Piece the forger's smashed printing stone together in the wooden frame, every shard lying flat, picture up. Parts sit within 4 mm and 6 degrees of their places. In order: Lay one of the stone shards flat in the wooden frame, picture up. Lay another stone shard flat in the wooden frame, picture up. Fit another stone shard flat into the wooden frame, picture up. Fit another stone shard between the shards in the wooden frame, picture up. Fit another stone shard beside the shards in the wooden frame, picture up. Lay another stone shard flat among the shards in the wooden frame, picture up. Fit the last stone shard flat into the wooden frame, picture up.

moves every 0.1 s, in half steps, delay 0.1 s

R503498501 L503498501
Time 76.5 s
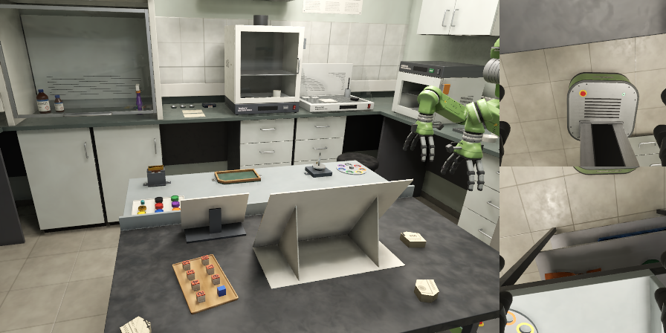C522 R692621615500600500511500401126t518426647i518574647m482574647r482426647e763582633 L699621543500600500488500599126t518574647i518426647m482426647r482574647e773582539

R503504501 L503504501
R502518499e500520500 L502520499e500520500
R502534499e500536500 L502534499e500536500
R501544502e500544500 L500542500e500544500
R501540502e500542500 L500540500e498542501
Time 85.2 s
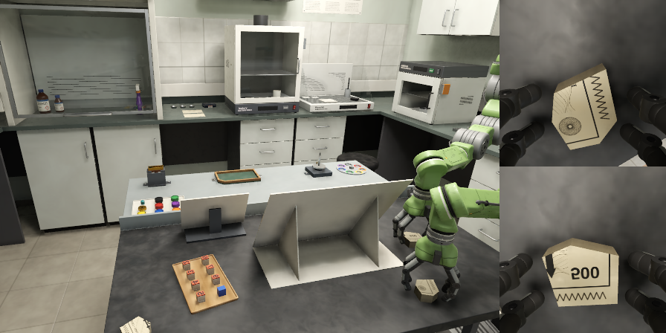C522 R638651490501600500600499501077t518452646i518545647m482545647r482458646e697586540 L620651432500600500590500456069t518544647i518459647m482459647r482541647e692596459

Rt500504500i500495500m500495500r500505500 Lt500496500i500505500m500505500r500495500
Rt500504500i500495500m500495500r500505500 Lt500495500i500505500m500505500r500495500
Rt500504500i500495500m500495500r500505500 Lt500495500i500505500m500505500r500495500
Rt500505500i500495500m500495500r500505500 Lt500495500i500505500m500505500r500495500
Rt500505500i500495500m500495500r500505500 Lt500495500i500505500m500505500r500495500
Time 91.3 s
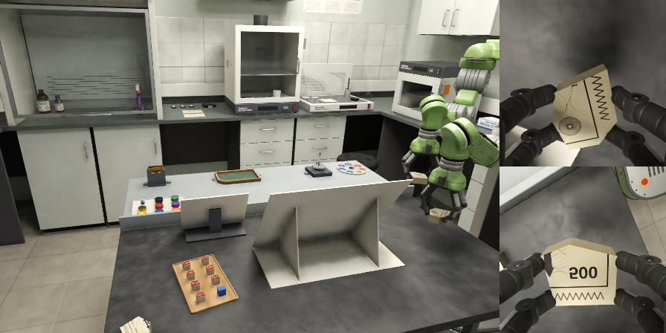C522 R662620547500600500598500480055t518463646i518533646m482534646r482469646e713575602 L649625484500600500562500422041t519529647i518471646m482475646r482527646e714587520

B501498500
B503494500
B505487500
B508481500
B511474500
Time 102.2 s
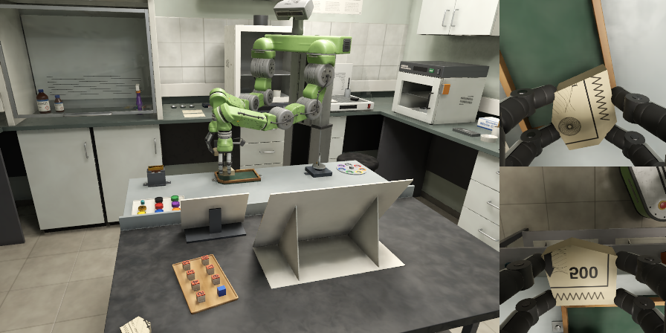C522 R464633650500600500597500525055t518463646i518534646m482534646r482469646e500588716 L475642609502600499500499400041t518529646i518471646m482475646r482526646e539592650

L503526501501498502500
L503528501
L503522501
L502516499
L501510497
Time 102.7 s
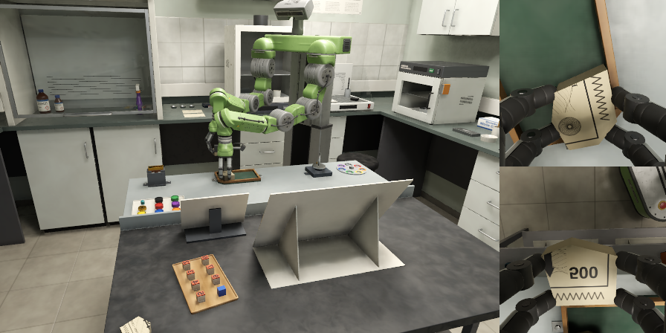C522 R464633650500600500597500525055t518463646i518534646m482534646r482469646e500588716 L475649609501600500501500400041t518529646i518471646m482475646r482526646e540595650

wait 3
Lr500480494
L501500502t500488497i500516496m500516495r500485496
Lt500496499i500506499m500505499r500495499
Lt500501500i500499500m500499500r500501500
Lt500502500i500499500m500499500r500501500
Lt500502500i500499500m500499500r500502500
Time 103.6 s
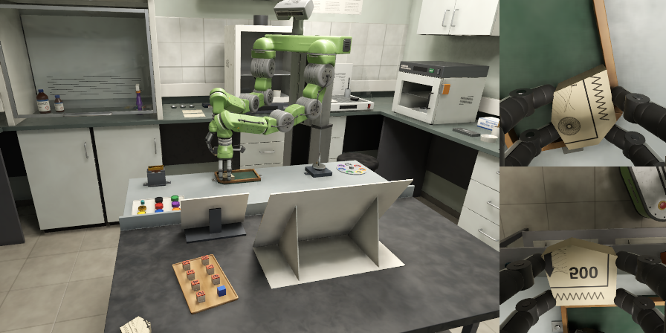C522 R464633650500600500597500525055t518463646i518534646m482534646r482469646e500588716 L475650608501600500501500400045t518530646i518469647m482473647r482527646e539596650

L503498501t500502500i500498500m500498500r500502500
Re498502497 L503494501t500505500i500495500m500493500r500508500e499488498
Re499494498 L503476501t500511500i500489500m500487500r500515500e499490498
L507452500501502502500t500513500i500487500m500485500r500517500
L527436490500512500500t500509500r500511500
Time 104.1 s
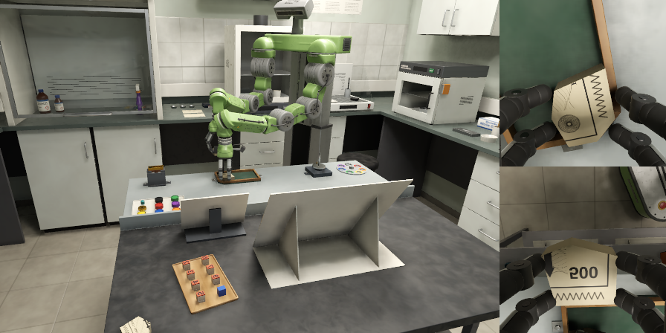C522 R464633650500600500597500525055t518463646i518534646m482534646r482469646e500587716 L475647608501600500501500400061t518539646i518462647m482463647r482538646e540594650

L553430476500526500500i500495500
L583448462500540500500
L606474450500548500500
L615490446502552499500m500499500
L617496445501554497500
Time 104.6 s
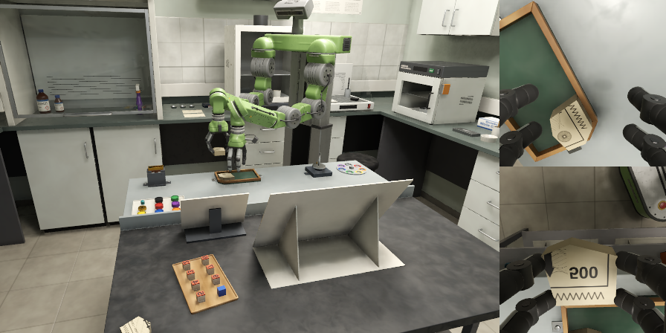C522 R464633650500600500597500525055t518463646i518534646m482534646r482469646e500587716 L495634598499600500469499405074t518545646i518455647m482455647r482545646e553590649

L615500446499556498500
L614500445499556498500
L614500445499554498500
L615500446500554500500
R501498502 L615500446500554500500
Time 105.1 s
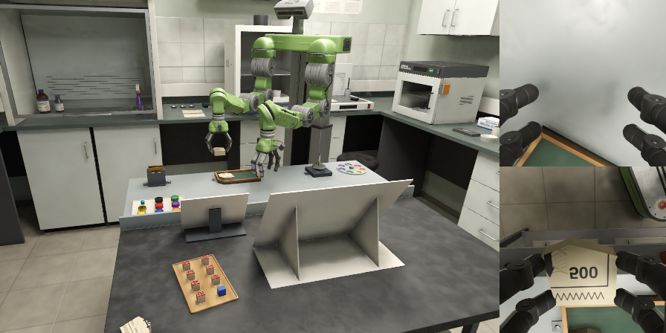C522 R464633650500600500597500525055t518463646i518534646m482534646r482469646e500587716 L526634583499600500426499433074t518545646i518455647m482455647r482545646e567588647

L613498447499554498500
L612500448499554498500
L611504447499552498500e531494471
L604514451499548498500
L590528460499544498500
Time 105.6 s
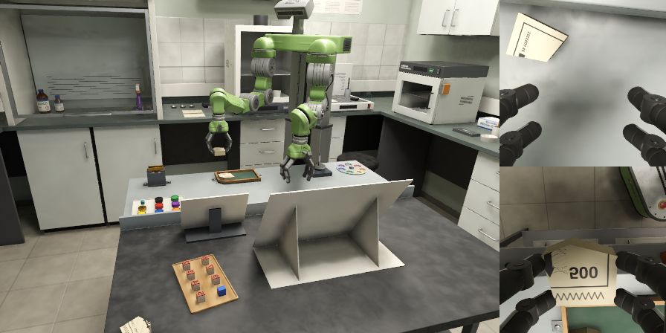C522 R464633650500600500597500525055t518463646i518534646m482534646r482469646e500588716 L557635568499600500403499476074t518545646i518455647m482455647r482545646e577585641

L558536475499530498500
L527538490499514498500
L508522497
L501504502
hold
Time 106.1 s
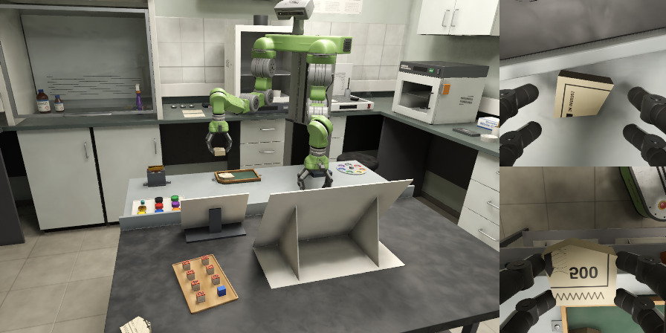C522 R464633650500600500597500525055t518463646i518534646m482534646r482469646e500588716 L568643562500600501400500495074t518545646i518455647m482455647r482545646e579587638

hold
hold
hold
L499512503
L502524503
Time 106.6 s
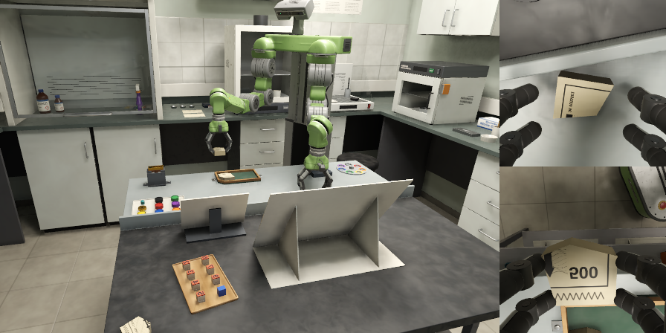C522 R464633650500600500597500525055t518463646i518534646m482534646r482469646e500588716 L567645562500600501400500495074t518545646i518455647m482455647r482545646e579588638

L502528503
L500526504
L499520503
L499512503
L501504502
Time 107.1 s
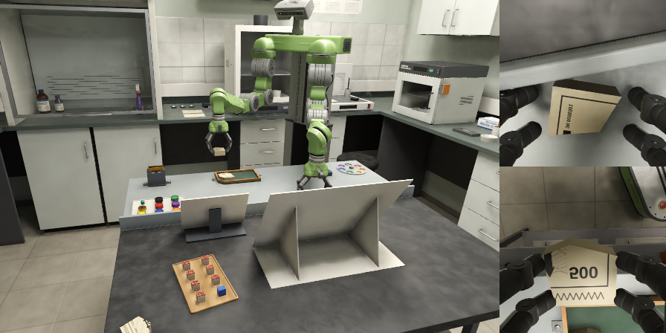C522 R464633650500600500597500525055t518463646i518534646m482534646r482469646e500588716 L568651562500600501400500495074t518545646i518455647m482455647r482545646e579591639

hold
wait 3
L500498504
L499498506
hold
hold
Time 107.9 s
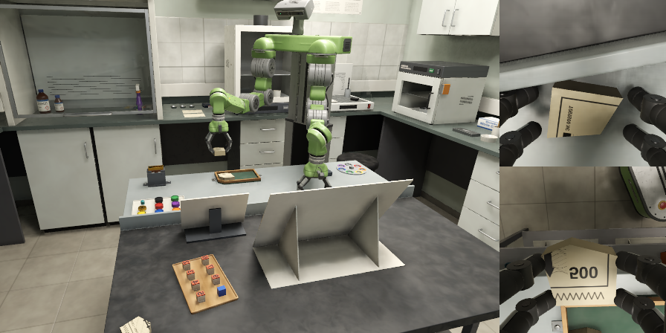C522 R464633650500600500597500525055t518463646i518534646m482534646r482469646e500588716 L568651563500600501400500495074t518545646i518455647m482455647r482545646e579591639

hold
Lt500495500i500505500m500505500r500494500
hold
Lt500495500m500505500
Lt500495500i500505500m500505500r500495500
Lt500495500i500505500m500505500r500495500
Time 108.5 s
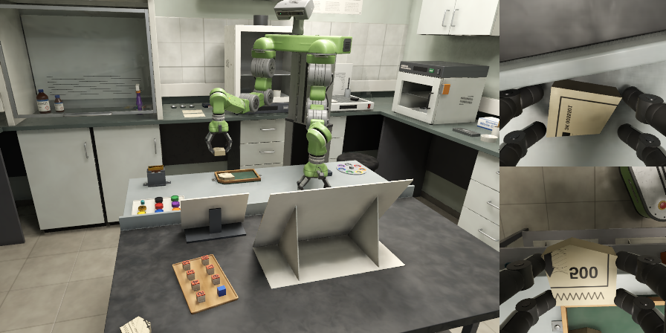C522 R464633650500600500597500525055t518463646i518534646m482534646r482469646e500588716 L567651563500600501400500495063t518539646i518460647m482460647r482539646e579591639

Lt500495500i500505500m500505500r500495500
Lt500501500i500505500m500501500r500495500
Lt500502500i500505500m500499500r500495500
Li500505500r500495500
Li500505500r500496500
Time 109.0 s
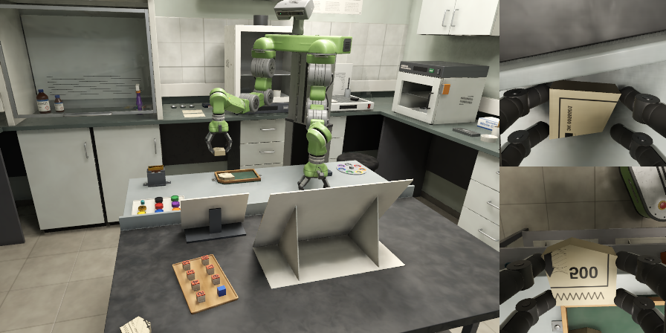C522 R464633650500600500597500525055t518463646i518534646m482534646r482469646e500588716 L568651563500600501400500495056t518538646i518466647m482462647r482532646e579591639

Li500501500r500496500
Lr500496500
Lr500496500
L499498503r500496500
Lr500496500
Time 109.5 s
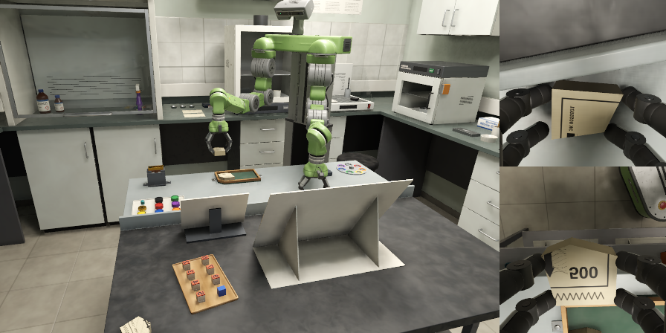C522 R464633650500600500597500525055t518463646i518534646m482534646r482469646e500588716 L567651563500600501400500495056t518539647i518467647m482462647r482526646e579591639

Lr500496500
Lr500496500
Lt500496500i500506499m500506499r500496499
Lt500490499i500514497m500514498r500489497
Lt500485498i500522494m500521496r500482494
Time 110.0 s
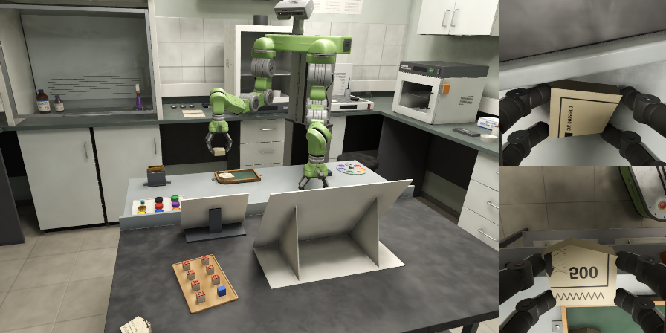C522 R464633650500600500597500525055t518463646i518534646m482534646r482469646e500588716 L567651563500600501400500495053t518537647i518468647m482465646r482523646e579591639

Lt500486497i500522494r500481493
Lt500483496i500524493m500514497r500484495
Lt500482496m500509498r500495499
Lr500497500
Lt500484497
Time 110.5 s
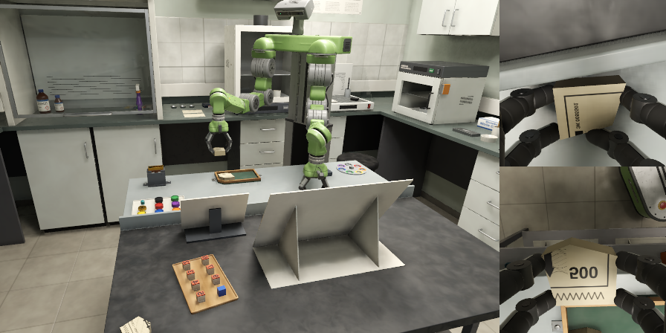C522 R464633650500600500597500525055t518463646i518534646m482534646r482469646e500588716 L567652563500600501400500495048t519536646i518471646m482474645r482511643e579591639

Lt500492499i500512498m500505499r500498500
Lt499500500i500500501m500499500r500499500
Lt500501500i500499500r500500499
Lt500501500i500499500m500498500r500501500
Lt500502500i500498500m500498500r500502500
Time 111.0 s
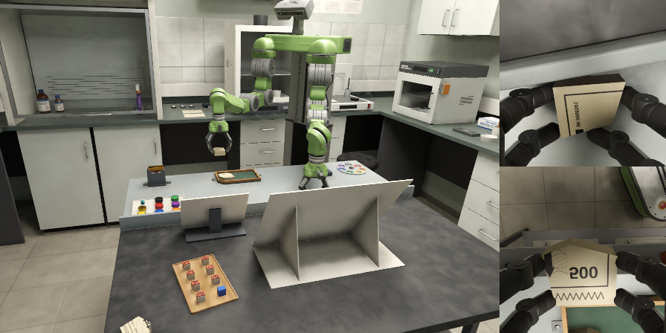C522 R464633650500600500597500525055t518463646i518534646m482534646r482469646e500588716 L567651563500600501400500495052t519537647i518469647m482473645r482512643e579591639

Lt500503500i500498500m500497500r500503500
Lt500508500i500491500m500489501r500517502
Lt500512500i500486500m500484501r500528503
Lt500508500m500486501r500527503
Lt500502500r500518501
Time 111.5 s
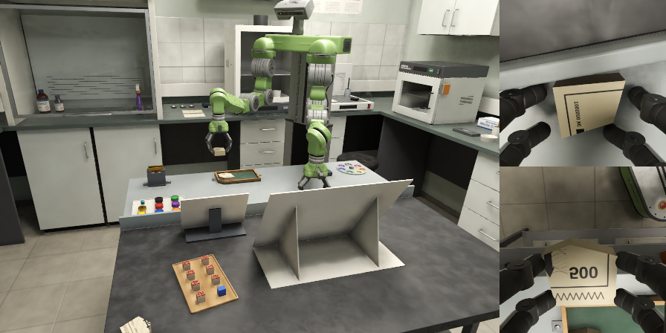C522 R464633650500600500597500525055t518463646i518534646m482534646r482469646e500588716 L567651563500600501400500495075t519549647i518457647m482458647r482536647e579591639

Lt500497500r500509500
hold
Lm500499500
hold
L499496503
hold
L501488502
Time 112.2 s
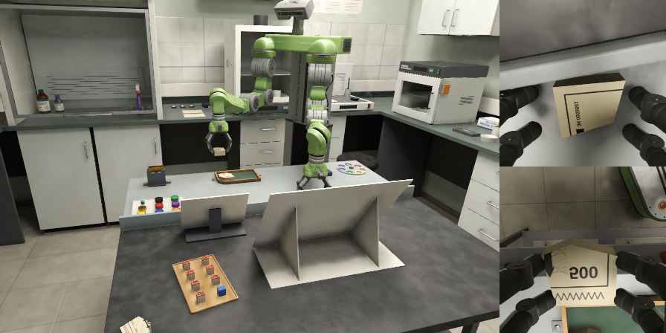C522 R464633650500600500597500525055t518463646i518534646m482534646r482469646e500588716 L567651563500600501400500495075t519546647i518455647m482455647r482545647e579591639

L501474502
L499464503
L500462504
L502472503
L499486503
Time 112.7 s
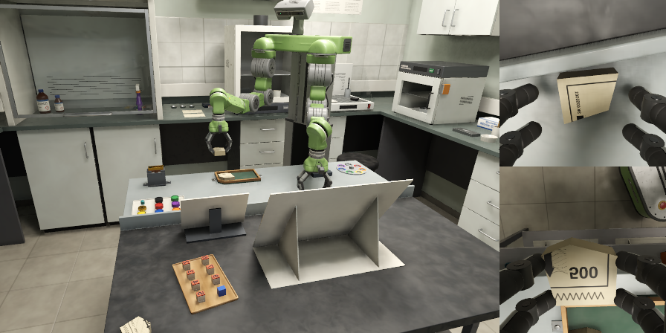C522 R464633650500600500597500525055t518463646i518534646m482534646r482469646e500588716 L567644563500600500400500495075t519546647i518455647m482455647r482545647e579588639

hold
hold
L502498503
L500500500498492501500
L496504498498478501500
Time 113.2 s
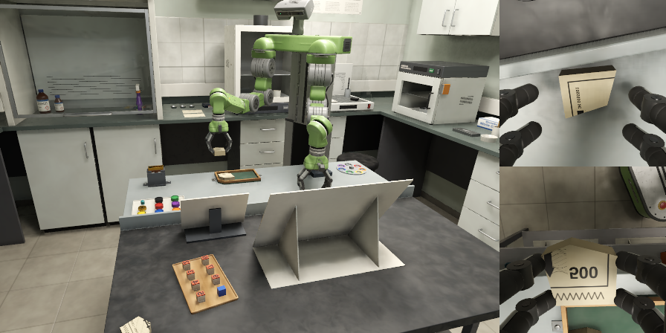C522 R464633650500600500597500525055t518463646i518534646m482534646r482469646e500588716 L567644562500600500400500492075t519546647i518455647m482455647r482545647e579588639

L494514494500468500500
L493526493500466500500
L495530496500474500500
L498528501500486500500
L499518503
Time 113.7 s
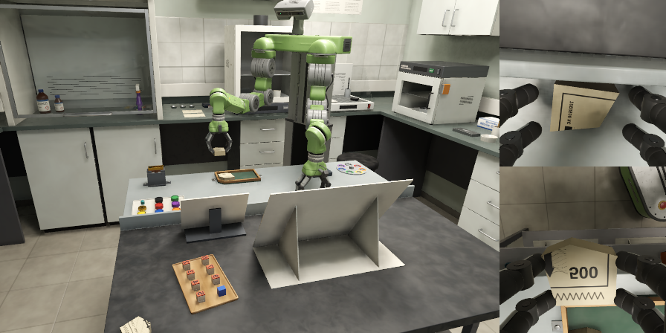C522 R464633649500600500597500525055t518463646i518534646m482534646r482469646e500588716 L566650560500600501405500468075t519546647i518455647m482455647r482545647e579591637

hold
hold
hold
hold
Lt500495500i500505500m500505500r500495500
L500498504
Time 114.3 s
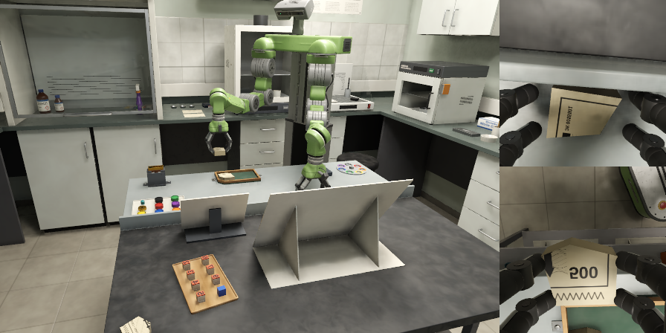C522 R464633650500600500597500525055t518463646i518534646m482534646r482469646e500588716 L566651560500600500405500468073t519545647i518455647m482456647r482544647e579592637

Lt500495500m500505500
Lt500495500i500505500m500505500r500495500
Lt500495500i500505500m500505500r500495500
Lt500495500i500505500m500505500r500495500
Lt500500499i500505500m500501500r500495500
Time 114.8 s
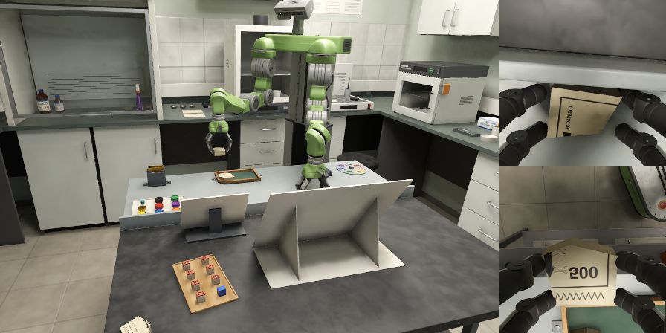C522 R464633650500600500597500525055t518463646i518534646m482534646r482469646e500588716 L566651561500600500405500468058t519538647i518463647m482462647r482537647e579592637

Lt500501500i500505500m500499500r500495500
Li500505500r500495500
Ri500479495m500481497r500520494 Li500505500m500499500r500495500
Li500500499r500494500
Lr500494500
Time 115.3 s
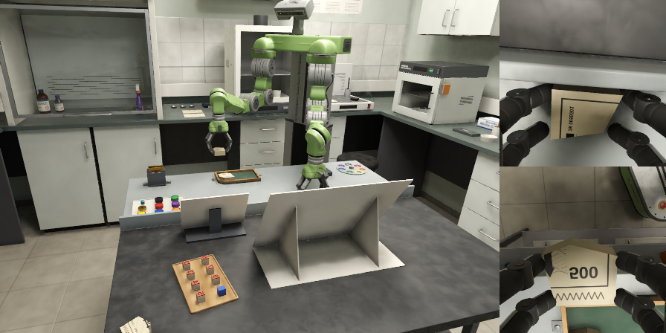C522 R464633650500600500597500525055t518463646i518534646m482534647r482469646e500588716 L566651561500600500405500468055t519539647i518468647m482462647r482529647e579592637

Lr500494500
Lr500494500
Lr500494500
Lt500499499i500501500m500502499r500498499
Lt500493499i500509499m500510499r500491497
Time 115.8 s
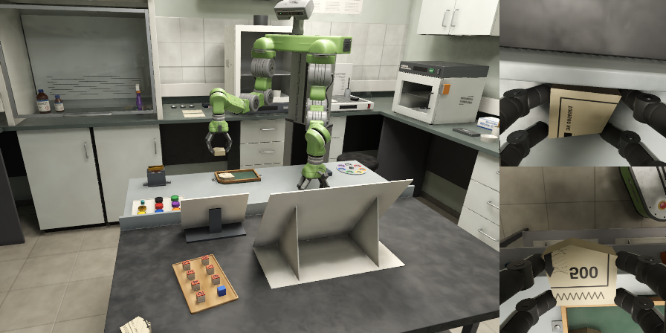C522 R464633650500600500597500525055t518463646i518534646m482534647r482469646e500588716 L566651561500600500405500468056t519539647i518466646m482462647r482523647e579592637

Lt500488498i500517497m500518497r500484494
Lt500485498i500521495m500521496r500480493
Lr500480493
Lt500483496i500522494m500513497r500491498
Lt499482496m500510498r500497500
